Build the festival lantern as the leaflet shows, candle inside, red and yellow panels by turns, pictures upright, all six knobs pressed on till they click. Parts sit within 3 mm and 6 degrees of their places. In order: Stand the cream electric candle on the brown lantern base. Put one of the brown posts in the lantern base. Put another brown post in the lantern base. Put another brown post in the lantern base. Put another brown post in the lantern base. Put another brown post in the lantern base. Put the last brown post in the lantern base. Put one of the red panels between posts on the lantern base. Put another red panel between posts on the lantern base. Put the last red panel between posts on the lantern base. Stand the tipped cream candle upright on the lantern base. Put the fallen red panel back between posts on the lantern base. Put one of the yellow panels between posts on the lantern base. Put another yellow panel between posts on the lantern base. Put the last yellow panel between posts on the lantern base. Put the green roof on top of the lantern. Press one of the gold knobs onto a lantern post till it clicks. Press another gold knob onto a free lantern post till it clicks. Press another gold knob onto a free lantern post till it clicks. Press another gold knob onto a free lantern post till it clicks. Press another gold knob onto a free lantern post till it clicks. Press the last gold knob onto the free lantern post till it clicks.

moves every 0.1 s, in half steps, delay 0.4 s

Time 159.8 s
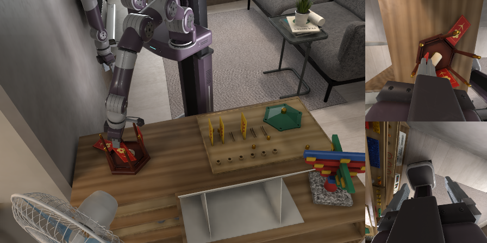C544 R385709565500600501437499578094e392583578 L411710437472596502507500600003e452607485

L495498505499500518500
L497498506499500516500
L499498506500500510500
hold
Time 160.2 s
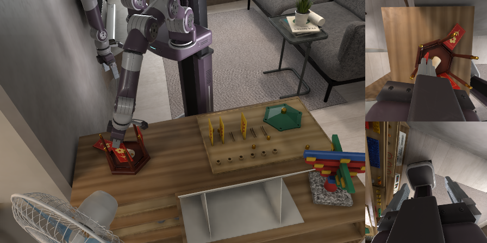C544 R385709565500600501437499578094e392583578 L410710437457590503507500600003e456609484

hold
hold
hold
L501498506
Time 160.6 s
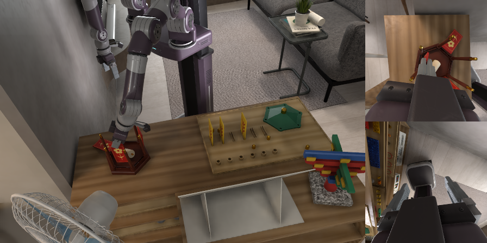C544 R385709565500600501437499578094e392583578 L409709437450587503507500600003e458610484

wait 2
L502500500
L503500494
L502498490500500502500
L502498490
L502500490500500502500
L501500492
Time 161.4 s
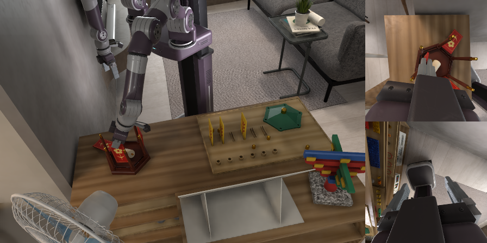C544 R385709565500600501437499578094e392583578 L409709436450587503507500600003e458610484

L500498498500500502500
hold
L501498504
hold
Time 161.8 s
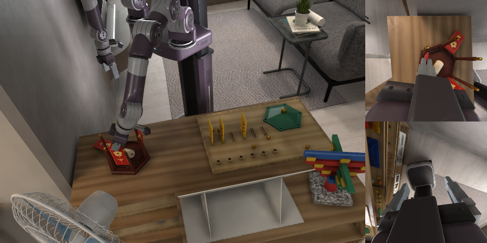C544 R385709565500600501437499578094e392583578 L409710433450586503507500600003e459612482

hold
L497500504
L496502501
hold
hold
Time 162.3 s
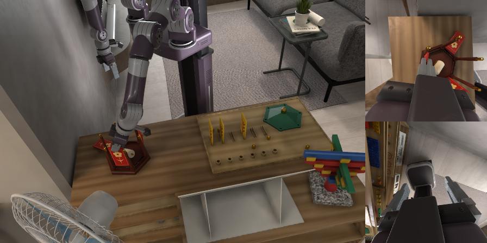C544 R385709565500600501437499578094e392583578 L409709432449586503507500600003e459613482

hold
L501504506
L501510506
L501512506
